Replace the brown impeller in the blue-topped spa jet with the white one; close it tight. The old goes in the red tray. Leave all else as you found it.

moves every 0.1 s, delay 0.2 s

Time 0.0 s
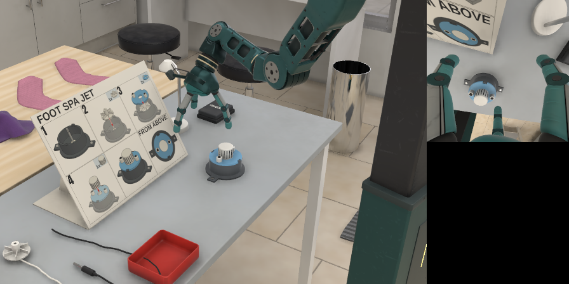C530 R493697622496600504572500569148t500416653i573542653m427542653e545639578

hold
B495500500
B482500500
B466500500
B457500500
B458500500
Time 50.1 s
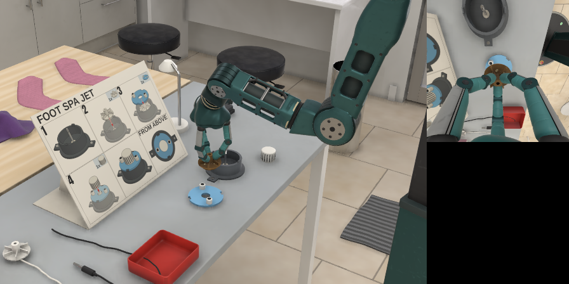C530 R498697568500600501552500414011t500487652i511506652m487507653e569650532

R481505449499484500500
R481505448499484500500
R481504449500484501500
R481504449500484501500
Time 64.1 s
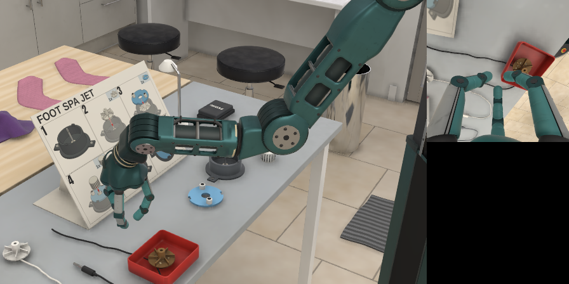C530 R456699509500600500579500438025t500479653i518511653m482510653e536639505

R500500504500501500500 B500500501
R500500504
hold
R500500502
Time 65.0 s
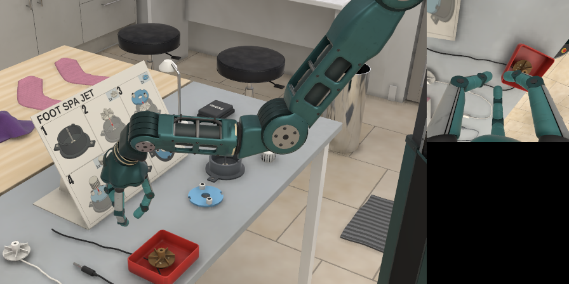C530 R456699511500600500578500437025t500479653i518511653m482510653e536639505

B523500500
B536500500
B547500499
B555500499
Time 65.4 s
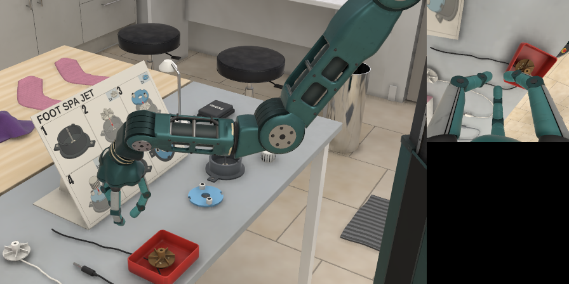C530 R451698510499600500578500437025t500479653i518511653m482510653e527639504

B561500499
B563500499
B562500499
B557500499
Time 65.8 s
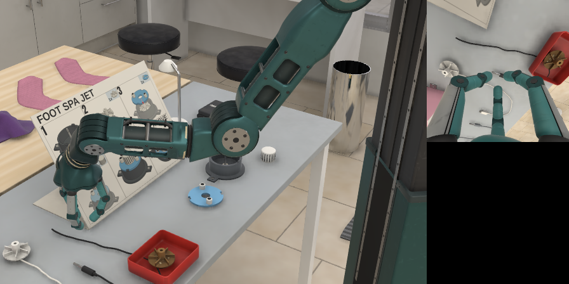C530 R426699506500600500578500437025t500479653i518511653m482510653e502639500

B550500499
B540500500
B528500500
B514500500
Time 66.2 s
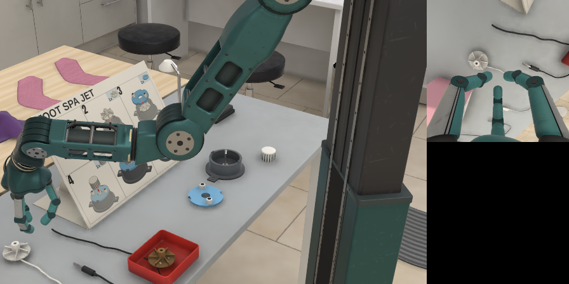C530 R402699503500600500578500437025t500479653i518511653m482510653e480639497

hold
hold
hold
hold
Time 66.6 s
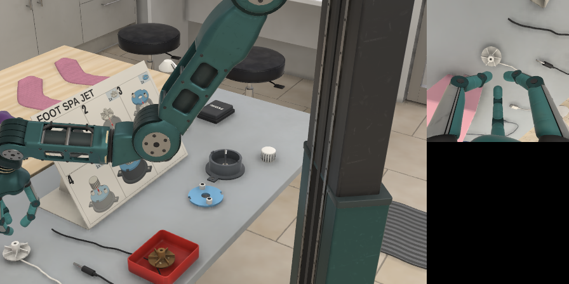C530 R397699502500600500578500437025t500479653i518511653m482510653e477639496

hold
R493506507
R490510514
R490513515
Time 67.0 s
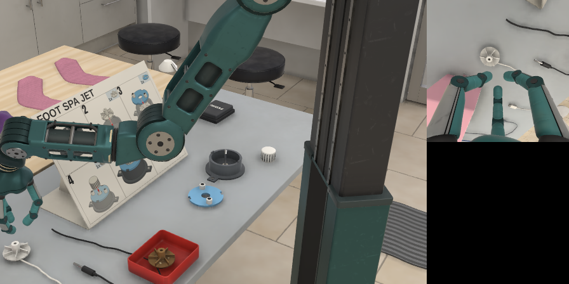C530 R397699503500600500578500437025t500479653i518511653m482510653e476639497

R493515511
R496517506
R498517502
R499516500
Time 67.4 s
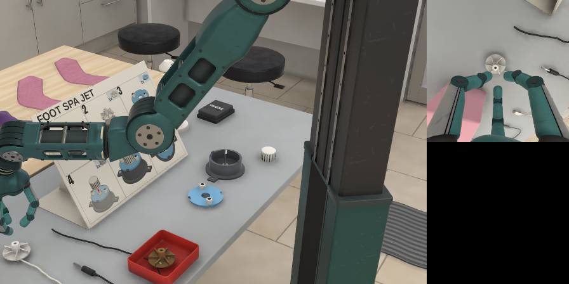C530 R394705508500600500578500437025t500479653i518511653m482510653e472636499

R500515500
R501516500
R501516500
R500515500
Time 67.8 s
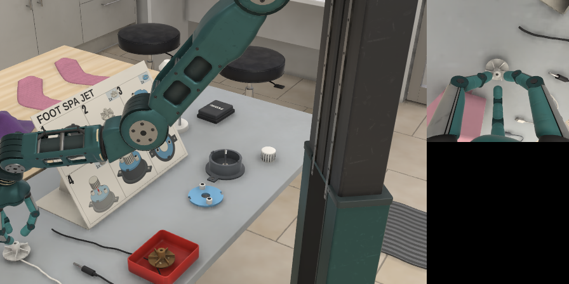C530 R393712508500600500578500437025t500479653i518511653m482510653e469634499

R500513500
R500508499
hold
R500500500
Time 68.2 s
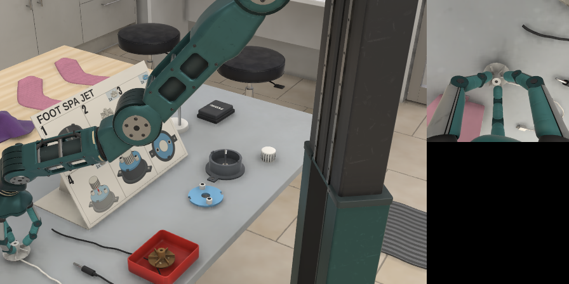C530 R393719508500600500578500437025t500479653i518511653m482510653e466632499

hold
hold
hold
hold
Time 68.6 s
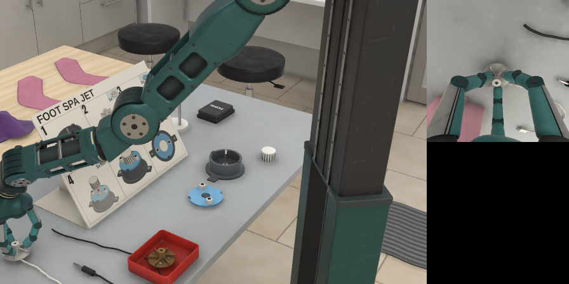C530 R393719508500600500578500437025t500479653i518511653m482510653e466632499

Rt500506500i495497500m506497500
R499500501
Rt500506499m506497499
Rt500506499i495497499m506496499
Rt500501500i495497500m502499499
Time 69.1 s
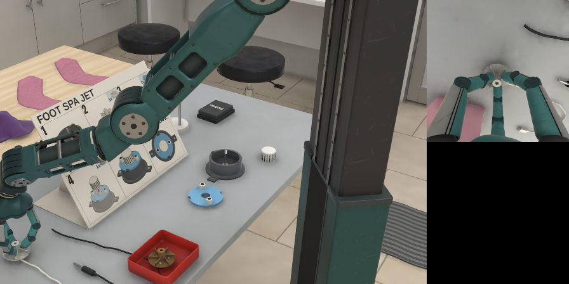C530 R393719509500600500578500437015t500484653i514508653m486508653e466631499

Ri495497500
Rt500504498i495497497m507496496
R500499500t500509496i491495494m512493494
R500491500t500510495m512493493
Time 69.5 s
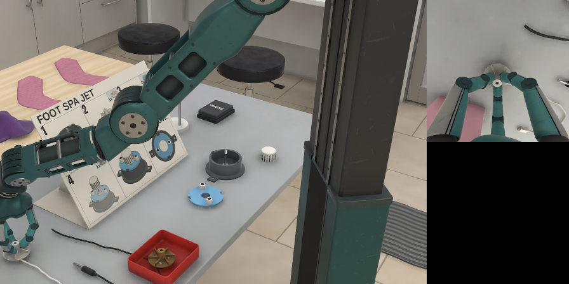C530 R393719509500600500578500437013t500484653i512507654m486508653e466631499

R502481500500501500500t500509496m511493494
R512474500500504500500
R523471499500507500500t500509495i490494494m512492493
R537475499500510499500t500510494i489493493m513492492
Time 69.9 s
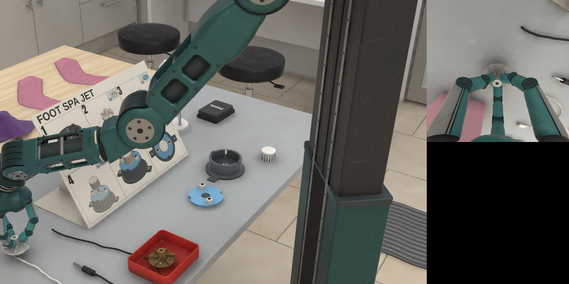C530 R395712509500600500576500435011t500486653i511507652m488507653e472636499

R547480500500514499500t500512494i488493492m515491491
R551485506500516499500i488493493
R551488513500516499500t500511495m514491492
R548491522500516499500m514491492
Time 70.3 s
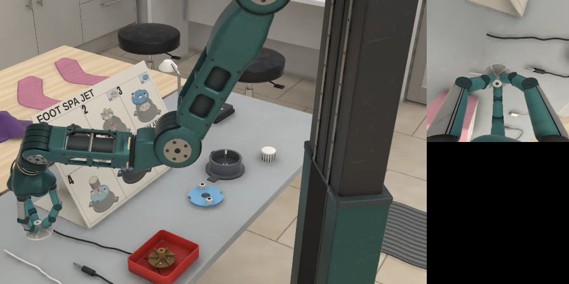C530 R413702509500600500563500422011t500486652i511507652m488507653e490646499

R545494530500515499500
R542497535500514499500
R540498537500514499500m514490492
R539498537500513499500m514490492
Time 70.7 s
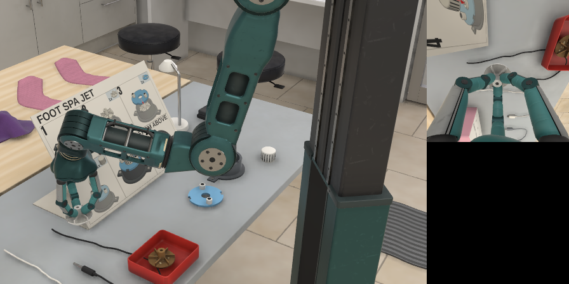C530 R433699521500600500544500410011t500486652i511506652m488507653e506650501

R538498537501513500500m514490492
R538498538501513500500m514490492
R539498538501513499500m514490491
R539498538501513499500m514490491
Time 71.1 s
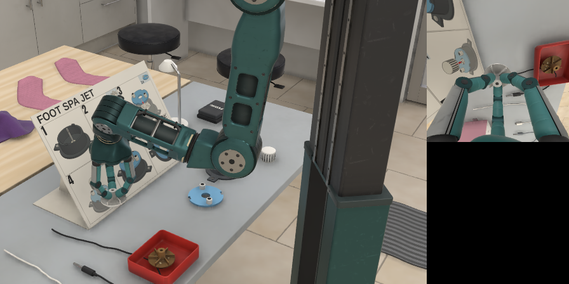C530 R449698537499600499525500403011t500486652i511506652m488507653e516652501

R538498537501513499500m514490491
R538498538501513499500m514490491
R538498539501513499500m514490491
R537499539500513500500m514490491
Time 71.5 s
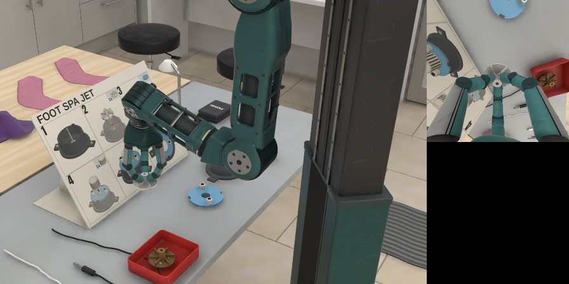C530 R466698553500600500506500400011t500486652i511507652m488507653e521652500

R537499539500514500500m514490491
R537499540501514499500m514490491
R536499541501513499500m514490491
R535500541501513499500m514490491
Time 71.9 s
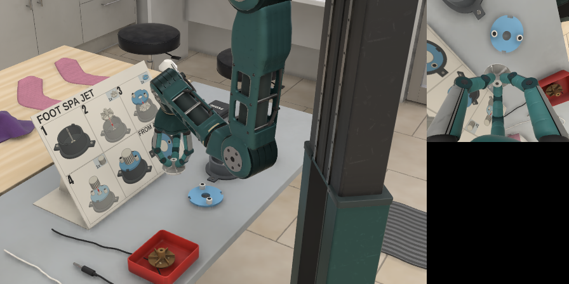C530 R482697570500600499486499401011t500486652i511507652m488507653e520652502

R535500541501513499500m514490491
R536499541501513499500m514489491
R535499541501513499500m514489491
R534499540501513499500m513489491
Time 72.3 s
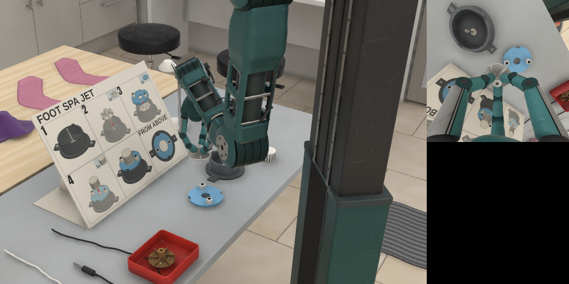C530 R498697588500600499467499406011t500486652i511507652m488507653e517651511

R531500537501512499500m513489491
R522505527501508500500m513489491
R512509515501504500500m513489491
R505507505m513489491
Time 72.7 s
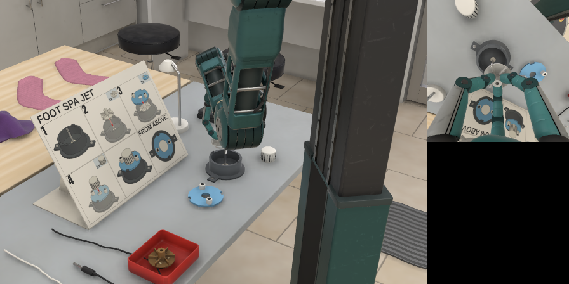C530 R510698603500600500452499412011t500486652i511507652m488507653e516648523

R501503501t500510495i491494494m511490493
Rt500508496i493495496m509491494
Ri493495496m509491494
Ri493495496m509491494
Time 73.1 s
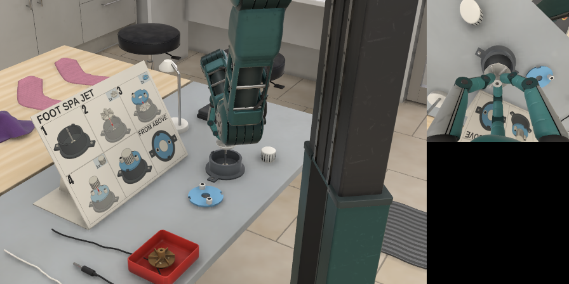C530 R512700604500600500451500413011t500486652i511507652m488507653e516648524

Ri493495496m509491494
Ri493495496m509491494
Rt500509496i493495496m509491494
Ri493495496m509491494
Ri493495496m509491494
Ri493495496m509491494
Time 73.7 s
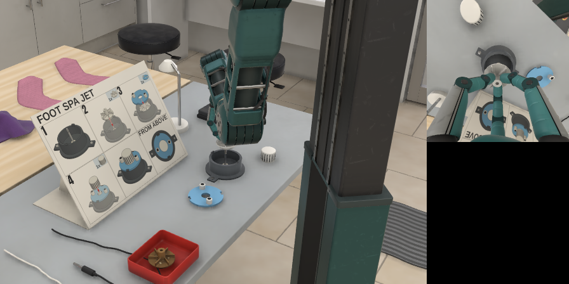C530 R512700604500600500451500413011t500486652i512507652m488507653e516648524

R500502499i493495496m509491494
R500505497i493495497m509491495
R499506497i493495497m509491495
R499506499i493495496m509491494
R500506500i493495496m510491494
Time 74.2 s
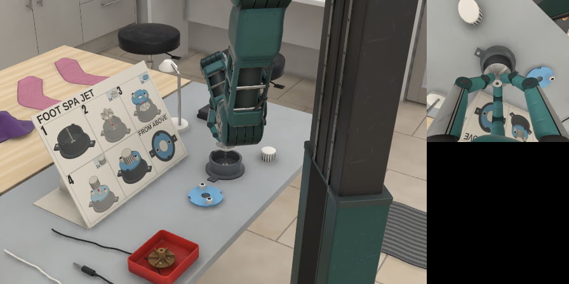C530 R511702603500600500451500413011t500486652i512507652m488507653e516648523

R500506500i493495496m510491494
R500505500i493494496m510490494
Rt500510495i491494495m511490493
R500504499499501500500t499511494i490493494m512489492
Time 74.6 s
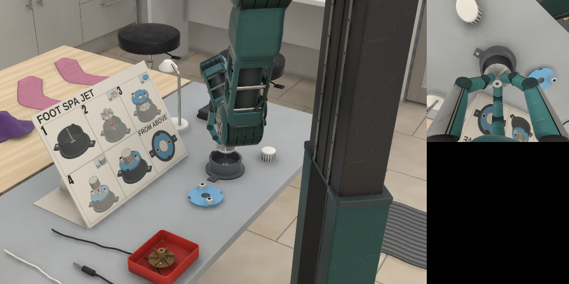C530 R512703603500600501451501413011t500486652i512507652m488507653e516648523

Rt499512494i489492493m513488491
Ri489492494m513488492
Ri489492494m512488492
Ri489492494m512488492
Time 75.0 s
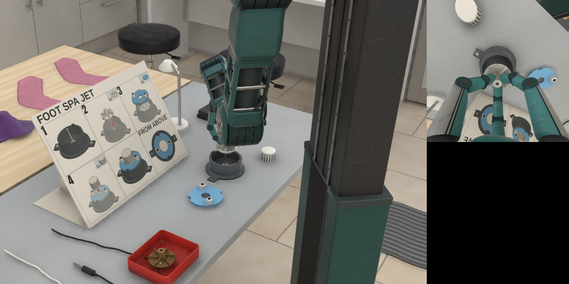C530 R512703603500600500450500413011t500486652i511507652m488507652e516648524

Ri489492494m512488492
Ri489492494m512488492
R499502500i489492494m512488492
R499501500i489492494m512488492
R499501500i489492494m512488492
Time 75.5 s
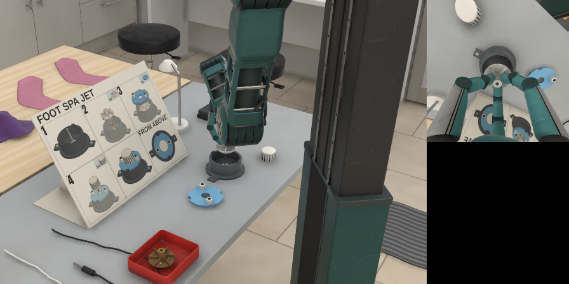C530 R511703603500600500450500413011t500486652i512507652m488507652e516648524

R498501501i489492494m512488492
R498501500i489492494m512488492
R498501498t500508497i494495497m509491495
R500500497i494495496m509491494
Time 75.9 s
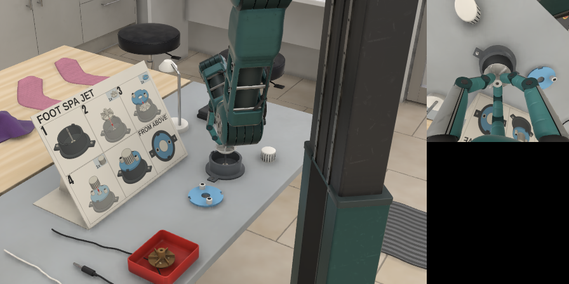C530 R511703604500600500450500413011t500486652i511507652m488507653e516648524

R502500497t500509496i494495496m509490494
R503500498i494495496m509490494
R503500500i494495496m509490494
R503500501t499510495i493494495m510490493
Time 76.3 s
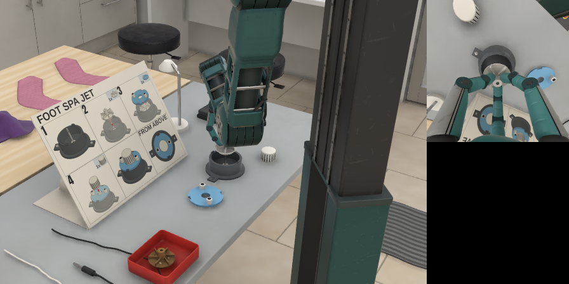C530 R511704603500600500450500413012t500486652i512507652m488507653e516648523

R502500502t499511495i491493495m511489493
R501500502t499512494i490492494m512488492
R500500502i489492494m513488492
R498500502i489492494m513488492
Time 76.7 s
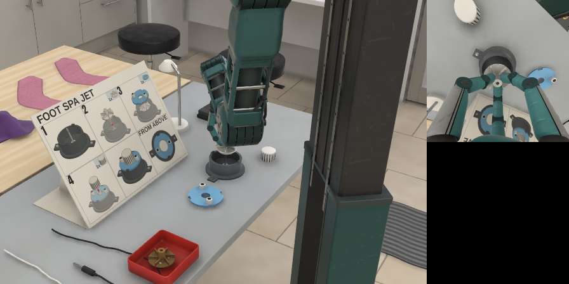C530 R512704604500600500450500413011t500486652i512507652m488507653e516648524

R497500501t499510495i492494495m511489493
R497500499t499508496i494495497m509490495
R498500498t499509496i494495497m509490494
R500502498i494495497m509490494
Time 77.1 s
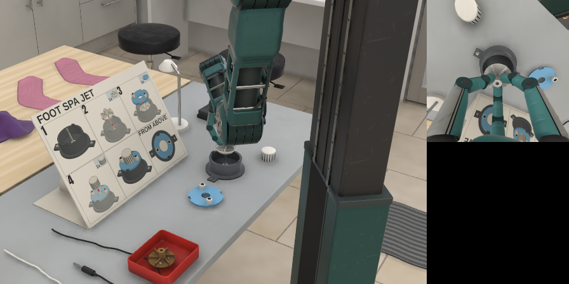C530 R511704604500600500450500413011t500486652i512507652m488507653e516648524

R502504499i494495496m509490493
Ri494495496m509490493
R501501500i494495496m509490494
Ri494495496m509490494
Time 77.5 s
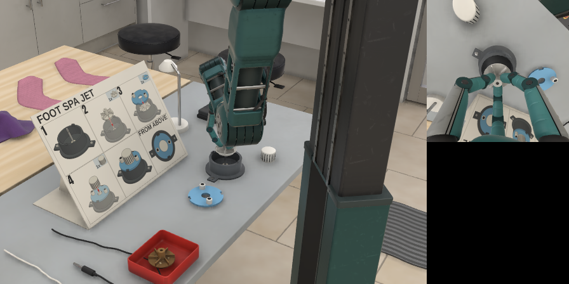C530 R511705603500600500450500413011t500486652i512507652m488507653e516648524

Ri494495496m509490494
Rt499510495i494495496m509490494
Ri494495497m509490494
Ri494495497m509490494
Ri494495497m509490494
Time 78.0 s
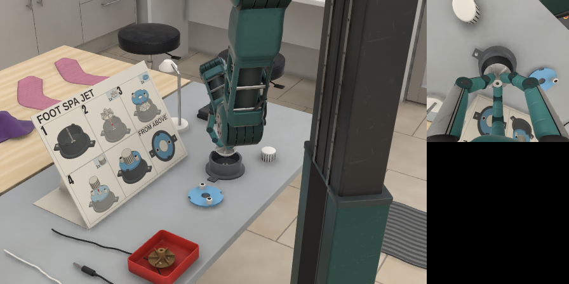C530 R511705603500600500450500413011t500486652i512507652m488507653e516648523

R500501500i494495496m509490494
R500507500i494495496m509490494
R500513500i494495496m509490494
R500517499i494495497m509490494
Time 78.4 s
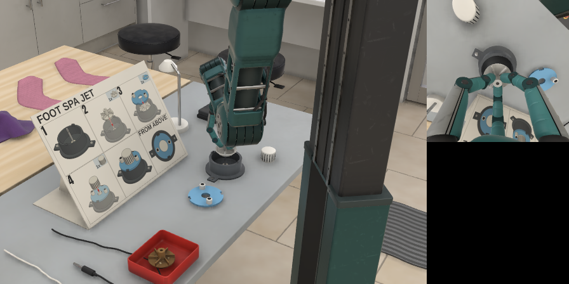C530 R511705603500600500450500413011t500486652i512507652m488507653e516648524

R500523498i493494497m510490494
R500518500i488493494m514492493
R500512500t500510495i486492492m515491491
R500505499t500509496i489493494m514492493
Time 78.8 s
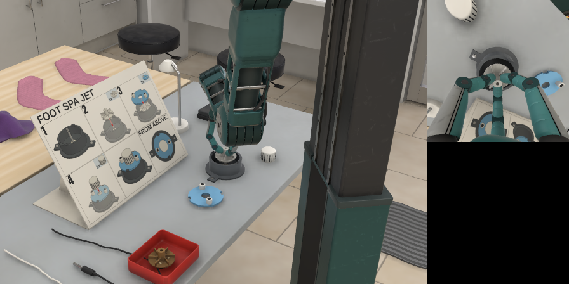C530 R511713603500600500450500413011t500486652i512507652m487507653e516648524

Rt500507497i491495495m511493494
hold
hold
Rt500508496
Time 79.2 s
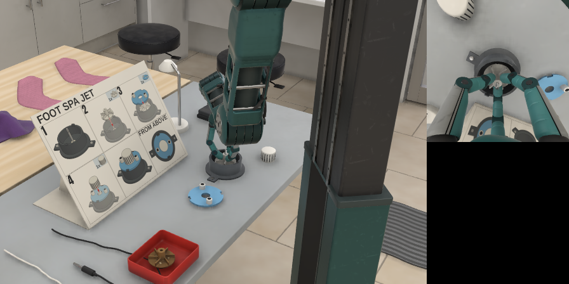C530 R511715603500600500450500413011t500486652i511507652m488507653e516648524

hold
hold
Rt500504498i495497497m506496497
Rt500501500i499500500m501500500
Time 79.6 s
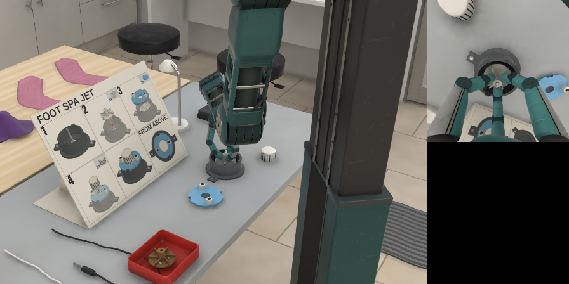C530 R511715603500600500450500413011t500486652i512507652m488507653e516648524

Rt500499500i501500500m499500500
Rt500498500i501501500m499501500
Ri502501499m498501499
Rt500497500i502501500
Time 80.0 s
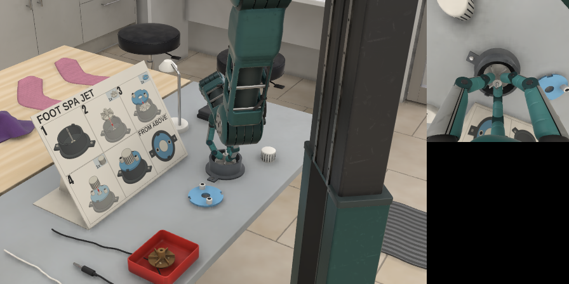C530 R511715603500600500450500413014t500484653i513507653m486508653e516648524

Rt500496500i504502500m496502500
hold
Ri503502500m497502500
hold
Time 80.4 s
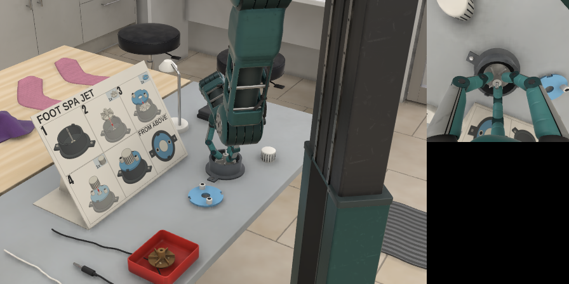C530 R511715603500600500450500413022t500480653i516509652m483510653e516648524

R500496500
R500487500
R500481500
R500479500
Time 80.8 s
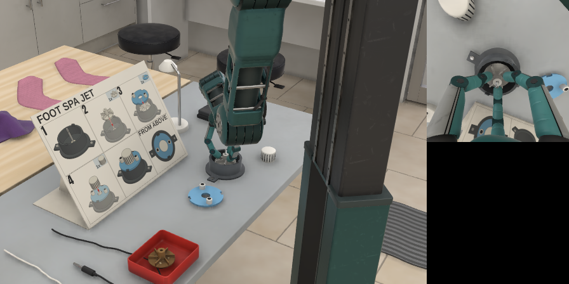C530 R511712603500600500450500413025t500479653i518510652m482511653e516648524

R500483500
R500491500
hold
R500500500
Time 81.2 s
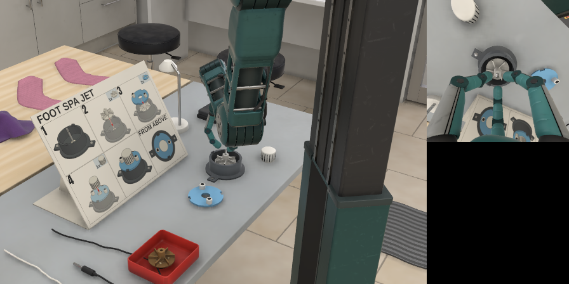C530 R511705603500600500450500413025t500479653i518510652m482511653e516648523

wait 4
R497500492t500495500i505503500m496502500
R493500482t500489500i509505500m491505500
R489500471500501500500t500485500i514508500m487507500
R486502462500503500500t500483500i516509501m485509500
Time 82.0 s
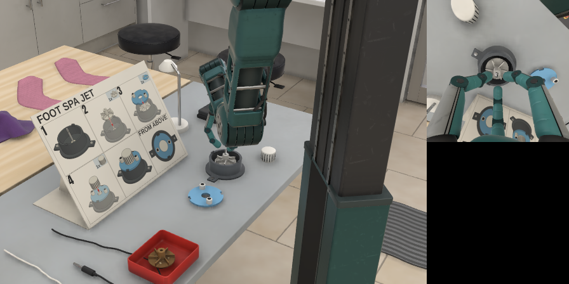C530 R510705601500600500450500413029t500477653i519511652m480511653e516649520

R483505456500506500500t500482500i517510500m484509500
R482507455500509500500t500482500i517510500m483510500
R483510458499511500500t500483500i516509500m484509500
R485511462499512500500
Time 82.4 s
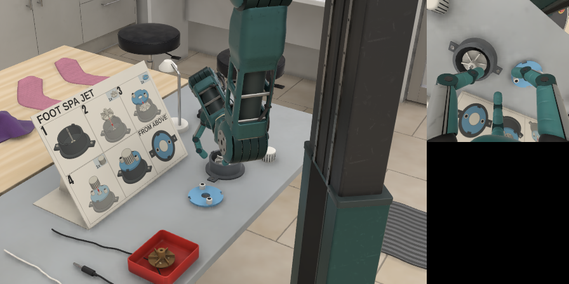C530 R504707584500600501445501417069t500456653i537521653m463521653e518651506

R489509472499511500500
R493507481499508500500
R496504490
hold
